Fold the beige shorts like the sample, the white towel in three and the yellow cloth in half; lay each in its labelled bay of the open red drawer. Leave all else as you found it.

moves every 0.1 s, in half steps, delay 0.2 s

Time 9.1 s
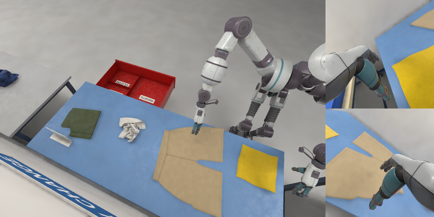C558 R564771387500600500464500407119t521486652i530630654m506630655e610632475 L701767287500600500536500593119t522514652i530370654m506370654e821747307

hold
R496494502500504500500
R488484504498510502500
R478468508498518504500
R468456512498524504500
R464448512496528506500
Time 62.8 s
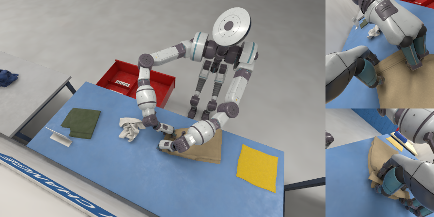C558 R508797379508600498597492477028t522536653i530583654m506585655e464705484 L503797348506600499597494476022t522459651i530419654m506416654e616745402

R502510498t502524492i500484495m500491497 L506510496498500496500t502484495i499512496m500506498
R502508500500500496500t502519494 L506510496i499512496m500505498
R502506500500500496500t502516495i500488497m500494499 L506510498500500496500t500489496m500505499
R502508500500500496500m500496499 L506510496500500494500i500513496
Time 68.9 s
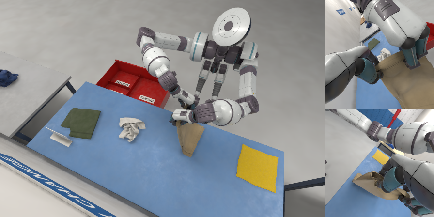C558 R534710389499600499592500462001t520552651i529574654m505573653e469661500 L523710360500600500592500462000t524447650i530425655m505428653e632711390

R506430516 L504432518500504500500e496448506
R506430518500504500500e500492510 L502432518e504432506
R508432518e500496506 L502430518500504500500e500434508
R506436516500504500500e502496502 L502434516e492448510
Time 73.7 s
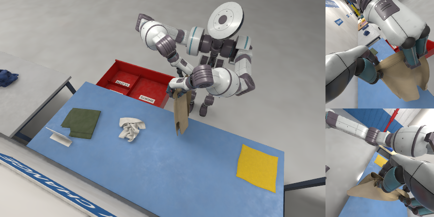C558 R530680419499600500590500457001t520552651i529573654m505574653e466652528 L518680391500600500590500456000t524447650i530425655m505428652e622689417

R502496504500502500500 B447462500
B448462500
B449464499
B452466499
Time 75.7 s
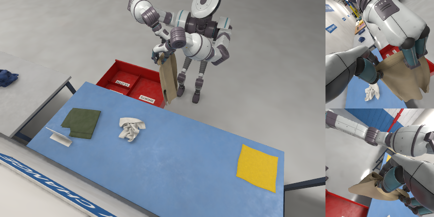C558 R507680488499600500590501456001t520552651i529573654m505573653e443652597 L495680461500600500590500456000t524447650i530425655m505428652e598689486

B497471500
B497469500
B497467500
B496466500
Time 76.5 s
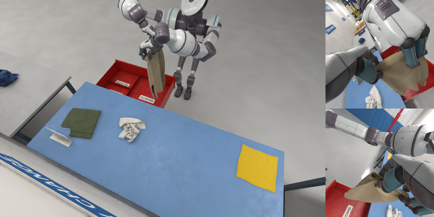C558 R483680501499600500590501456001t520552651i529573654m505574653e417652611 L471680473500600500590500456000t524447650i530425655m505428652e573689499

B495459500
B496459500
B496459500
B496459500
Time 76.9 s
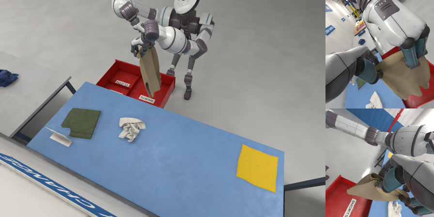C558 R468680509499600500590501456001t520552651i529573654m505573653e402652619 L455680481500600500590500456000t524447650i530425655m505428652e558689507

B496459501
B496460501
B495461500
B495462500
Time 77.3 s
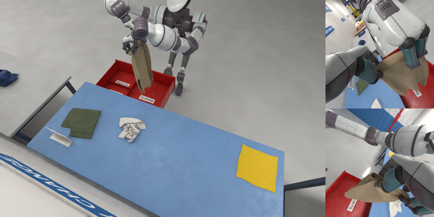C558 R453680516499600500590500456001t520552651i529573654m505573653e387652626 L440680488500600500590500456000t524447650i530425655m505428652e543689515

B496463500
B497465500
B497467500
B497469500
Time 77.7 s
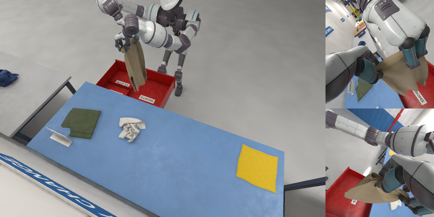C558 R439680524499600500590500456001t520552651i529573654m505573653e373652634 L426680496500600500590500456000t524447650i530425655m505428652e529689522

B497471500
B497474500
B497476500
B497479500
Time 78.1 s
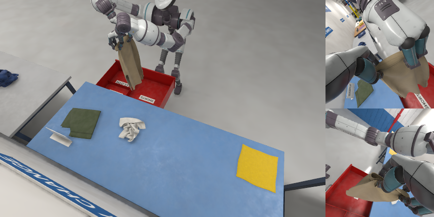C558 R427680529499600500590500456001t520552651i529573654m505573653e362652639 L415680502500600500590500456000t524447650i530425655m505428652e518689527

B498482500
B498485500
B499488500
B499491500
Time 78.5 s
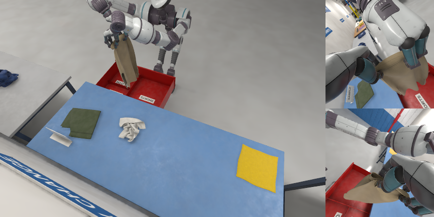C558 R420680534499600500590500456001t520552651i529573654m505573653e355652643 L407680506500600500590500456000t524447650i530425655m505428652e511689531

B500495500
hold
hold
hold
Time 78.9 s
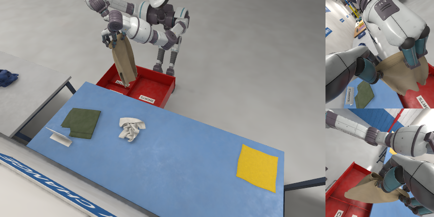C558 R417680535499600500590500456001t520552651i529573654m505573653e353652644 L404680507500600500590500456000t524447650i530425655m505428652e508689532

hold
hold
hold
hold
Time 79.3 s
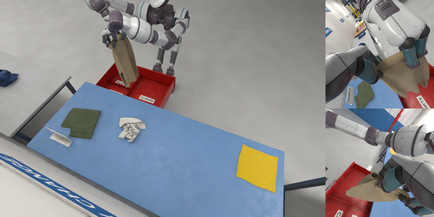C558 R417680535499600500590501456001t520552651i529573654m505573653e353652644 L405680507500600500590500456000t524447650i530425655m505428652e509689532

hold
hold
hold
hold
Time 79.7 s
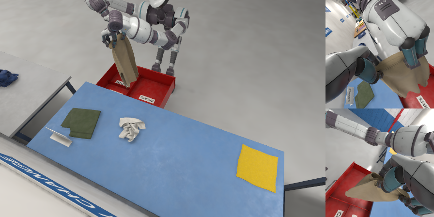C558 R417680535499600500590501456001t520552651i529573654m505573653e353652644 L404680507500600500590500456000t524447650i530425655m505428652e509689532

hold
hold
hold
hold
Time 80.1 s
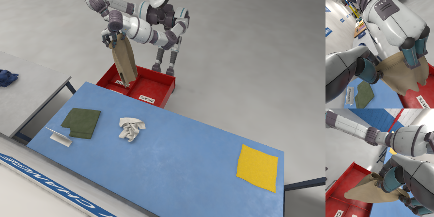C558 R417680535499600500590501456001t520552651i529573654m505573653e353652644 L404680507500600500590500456000t524447650i530425655m505428652e509689532

hold
hold
hold
hold
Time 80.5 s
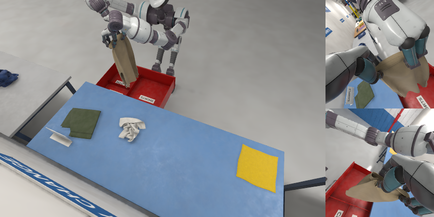C558 R417680535499600500590501456001t520552651i529573654m505573653e353652644 L405680507500600500590500456000t524447650i530425655m505428652e509689532

hold
hold
hold
hold
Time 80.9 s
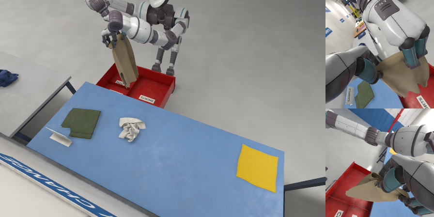C558 R417680535499600500590501456001t520552651i529573654m505573653e353652644 L405680507500600500590500456000t524447650i530425655m505428652e509689532

hold
hold
hold
hold
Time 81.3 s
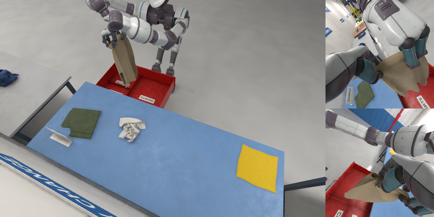C558 R417680535499600500590501456001t520552651i529573654m505573653e353652644 L405680507500600500590500456000t524447650i530425655m505428652e509689532

hold
hold
hold
hold
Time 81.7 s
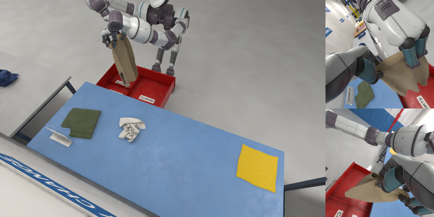C558 R417680535499600500590501456001t520552651i529573654m505573653e353652644 L405680507500600500590500456000t524447650i530425655m505428652e509689532

hold
hold
hold
hold
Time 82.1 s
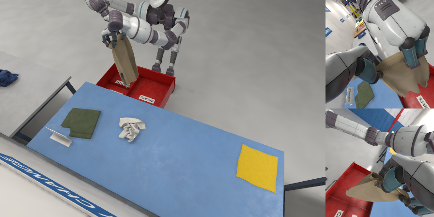C558 R417680535499600500590501456001t520552651i529573654m505573653e353652644 L405680507500600500590500456000t524447650i530425655m505428652e509689532

hold
hold
hold
hold
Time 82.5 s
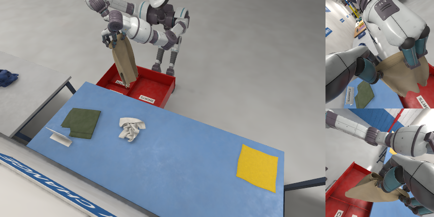C558 R417680535499600500590501456001t520552651i529573654m505573653e353652644 L405680507500600500590500456000t524447650i530425655m505428652e509689532

hold
hold
hold
hold
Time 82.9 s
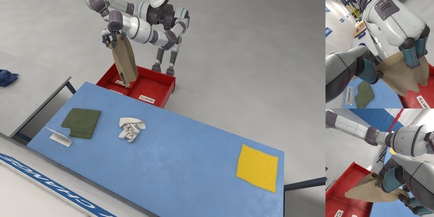C558 R417680535499600500590501456001t520552651i529573654m505573653e353652644 L405680507500600500590500456000t524447650i530425655m505428652e509689532

hold
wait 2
R494512504 L494512502
R486524506 L486524506
R476540510 L476542510
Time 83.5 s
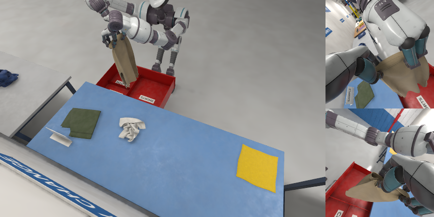C558 R417680535499600500590501456001t520552651i529573654m505573653e353652644 L405680507500600500590500456000t524447650i530425655m505428652e509689532

R470550512 L470552512
R468558514 L468558514500498500500
R468556514500498498500 L468556514
R470556514 L470556514
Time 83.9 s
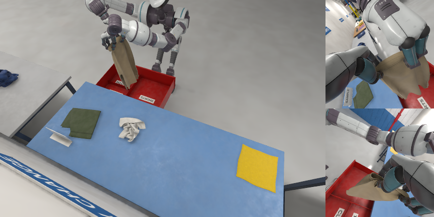C558 R413688537499600500590501456001t520552651i529573654m505574653e350656647 L400688509500600500590500456000t524447650i530425655m505428652e507694532

R468556514 L470556514e494534500
R468556514 L470556516e492532500
R468554514500498500500 L470556514e492528500
R470556514 L468558514500498500500e490532502
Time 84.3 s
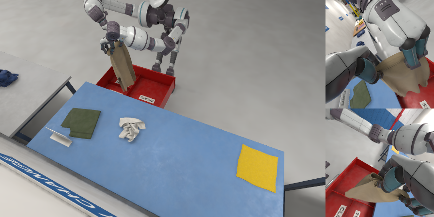C558 R405702540500600500590500457001t520552651i529573654m505573653e344665652 L393701512500600500590500457000t524447650i530425655m505428652e505703531

R468556514 L470556512
R468556514 L470556514
R470556514 L470556514
R476558512 L474560512
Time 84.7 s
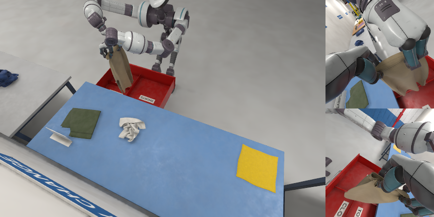C558 R399713543500600500591500458001t520552651i529573654m505573653e340671657 L387713515500600500591500458000t524447650i530425655m505428652e503710532

R480558508500498500500 L480560508
R488562506 L488562506
R494564502 L496562502e510536498
R508560496 L510560496e522538494
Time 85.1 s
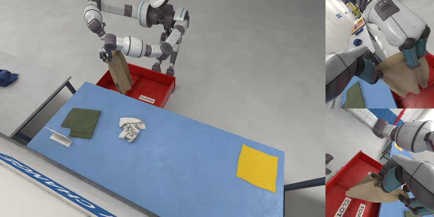C558 R394726545500600500591500459001t520552651i529573654m505573653e338676659 L381726517500600500591500458000t524447650i530425655m505428652e501718533

R524554490 L524554490e532536490
R538548486 L536550486502500500500
R542546482 L544546480
R544544480 L544546480
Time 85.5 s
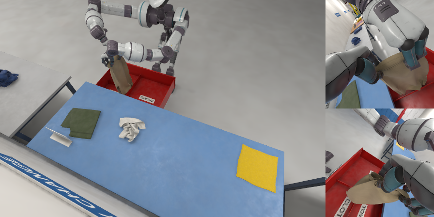C558 R396738544500600500591500459001t520552651i529573654m505573653e337679656 L384739516500600499591500458000t524447650i530425655m505428652e507726531

R544544480 L544544480
R546544482 L546544482
R546544482 L546542482
R546542482 L546544480
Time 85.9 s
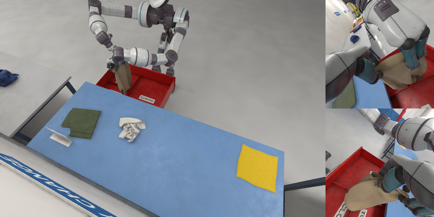C558 R404747540500600500591500459001t520552651i529573654m505573653e339680651 L392747512500600500591500458000t524447650i530425655m505428652e514732530

R546544480 L546542480e546522494
R546542480 L546544480
R548542480 L546542480
R548542480 L548544480
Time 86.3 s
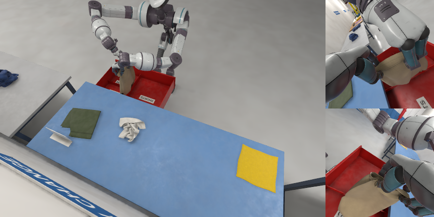C558 R415757535500600500591500459001t520552651i529573654m505573653e342681640 L403757508500600500591500458000t524447650i530425655m505428652e526739528

R548540480 L548542478
R548540480 L548540478
R548540480 L548538480
R548540480 L550538480
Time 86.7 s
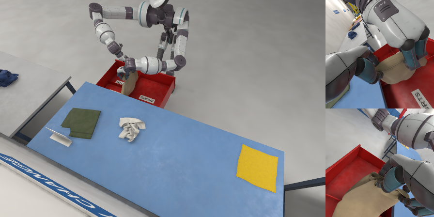C558 R424765532500600500591500459001t520552651i529573654m505573653e344681633 L412765504500600500591500458000t524447650i530425655m505428652e533744528

R550538480 L550540480
R550538478 L550540478
R550536478 L548538480e544514504
R552534478 L552534478
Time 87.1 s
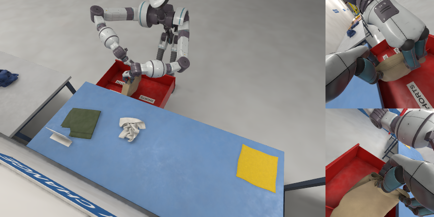C558 R434774527500600500591500459001t520552651i529573654m505573653e349683623 L422773499500600500591500458000t524447650i530425655m505428652e542749529

R554528478e524522456 L554528476
R556528478e520538458 L556528476
R552528476e522538458 L554526476
R544522480e516538468 L544522480
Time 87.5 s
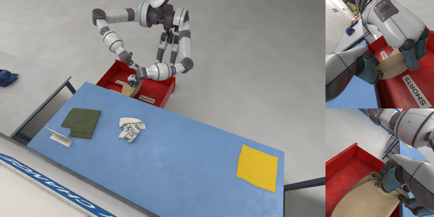C558 R446781522500600500591500459001t520552651i529573654m505573653e356688611 L434781494500600500591500458000t524447650i530425655m505428652e553753530

R532516486e504550480 L532516486
R516508494e498542494 L516508494
Re496516500
R500496500
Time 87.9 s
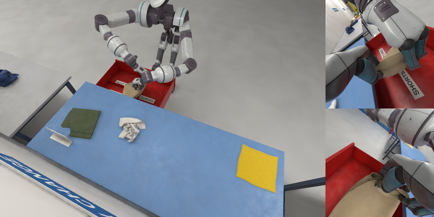C558 R454786518500600500591500459001t520552651i529573654m505573653e358695606 L442786491500600500591500458000t524447650i530425655m505428652e558755531

hold
hold
hold
hold
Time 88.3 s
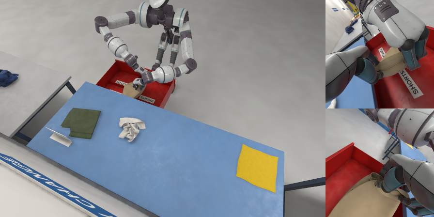C558 R455786518500600500591500459001t520552651i529573654m505573653e358697606 L443786490500600500591500458000t524447650i530425655m505428652e558755531

R502500500e500506500 L502500500
Re500504498
Le502496502
Re500502500
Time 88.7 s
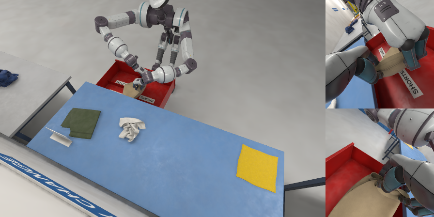C558 R455786518500600500591500459001t520552651i529573654m505573653e358697606 L443786490500600500591500458000t524447650i530425655m505428652e559755531

hold
hold
hold
hold
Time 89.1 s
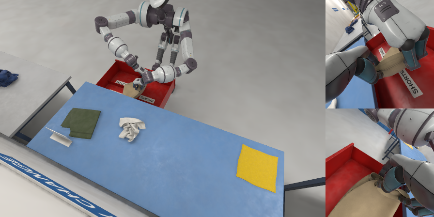C558 R455786518500600500591500459001t520552651i529573654m505573653e358698606 L443786490500600500591500458000t524447650i530425655m505428652e559755531

hold
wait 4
B500502500
B500506500
B500512500
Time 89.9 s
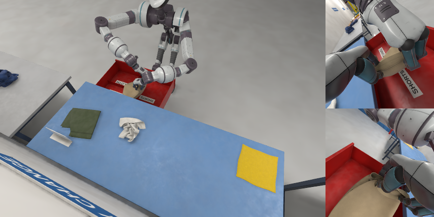C558 R455786518500600500591500459001t520552651i529573654m505573653e358697606 L443786490500600500591500458000t524447650i530425655m505428652e559755531

B500518500
B500524500
B500529500
B501533500
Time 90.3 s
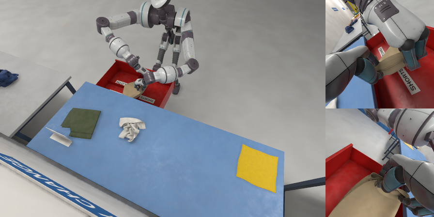C558 R460786516500600500591500459001t520552651i529573654m505573653e362697604 L448786488500600500591500458000t524447650i530425655m505428652e563755529

B501535500
B500536500
B500536500
R500498502 B500535499
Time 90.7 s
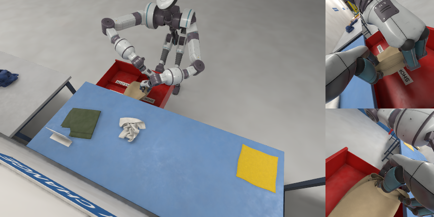C558 R475786510500600500591500459001t520552651i529573654m505573653e378697598 L463786482500600500591500458000t524447650i530425655m505428652e578755523

B501533499
L498500500 B500530500
B500525500
B500519500
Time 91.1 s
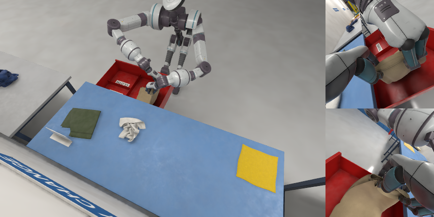C558 R488786505500600500591500459001t520552651i529573654m505573653e391697593 L476786477500600500591500458000t524447650i530425655m505428652e591755518

B500513500
B500507500
hold
hold
